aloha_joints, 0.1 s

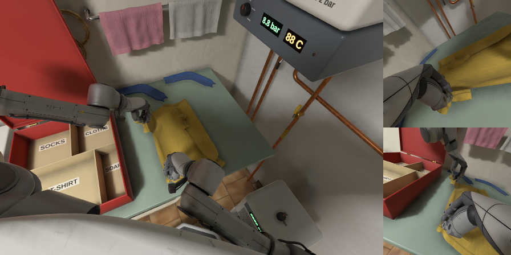R joints 10 8 -68 120 2 -75 47, 331 158 53, -20 29 -94, 81 58 1, 0, tips 18 47 132, 25 61 135, 6 59 134, -11 56 132. L joints 46 81 -88 117 27 -24 55, 534 345 67, -3 2 -100, -86 52 3, 0, tips 18 -49 131, 24 -62 135, 6 -60 133, -11 -58 132. Torso joints 850. Base. Head 14 54. Camera 124 21 688, 56 14 -82, 25 -97 0
[0.804, 1.405, -1.541, 2.044, 0.471, -0.424, 0.953, 0.00, 0.018, -0.049, 0.131, 0.024, -0.062, 0.135, 0.006, -0.060, 0.133, -0.011, -0.058, 0.132, 0.173, 0.134, -1.187, 2.095, 0.036, -1.307, 0.812, 0.00, 0.018, 0.047, 0.132, 0.025, 0.061, 0.135, 0.006, 0.059, 0.134, -0.011, 0.056, 0.132, 0.850, 0.000, 0.000, 0.000, 0.251, 0.951]

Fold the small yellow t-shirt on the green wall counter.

[0.912, 1.402, -1.615, 2.053, 0.591, -0.420, 0.865, 0.00, 0.019, -0.060, 0.126, 0.023, -0.053, 0.131, 0.006, -0.057, 0.132, -0.011, -0.058, 0.132, 0.183, 0.201, -1.127, 2.135, 0.191, -1.205, 0.841, 0.00, 0.019, 0.060, 0.127, 0.023, 0.050, 0.131, 0.006, 0.055, 0.132, -0.011, 0.056, 0.132, 0.849, 0.000, 0.000, 0.000, 0.251, 0.950]
